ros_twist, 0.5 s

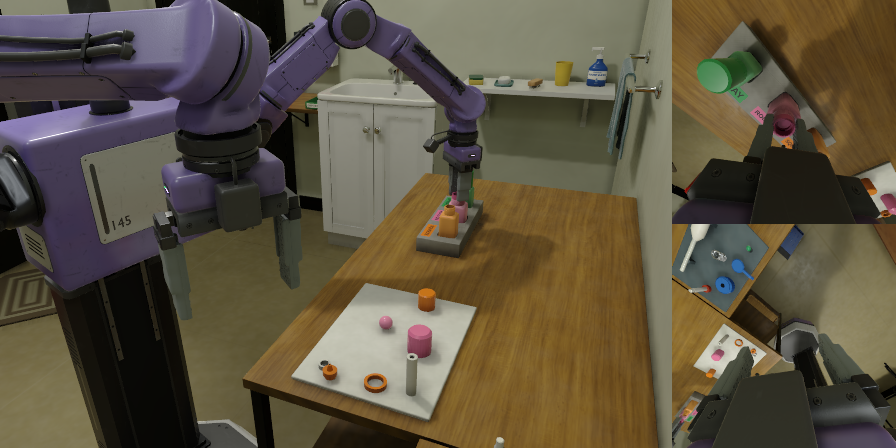R 556 -150 329, 0 0 -100, -36 -93 0, 94. L 327 672 103, 0 0 -100, 84 -54 0, 30. Base. Camera 921 -404 595, -62 66 -43, 74 67 -3

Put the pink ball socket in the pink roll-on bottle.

right_twist: {linear: {x: 0.000, y: 0.000, z: 0.000}, angular: {x: 0.00, y: 0.00, z: 0.00}}
right_gripper: {position: 0.094}
left_twist: {linear: {x: -0.001, y: 0.001, z: -0.001}, angular: {x: 0.00, y: 0.00, z: 0.00}}
left_gripper: {position: 0.041}
cmd_vel: {linear: {x: 0.000, y: 0.000}, angular: {z: 0.000}}
